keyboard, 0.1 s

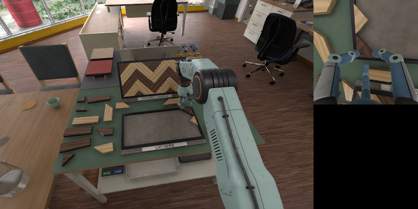R 184 656 621, 18 97 -13, -91 22 36, 36, tips 0 -26 147, 23 13 147, -23 13 147. Base. Camera 722, 0 72 69, 100 0 0

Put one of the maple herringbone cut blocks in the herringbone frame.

> x1
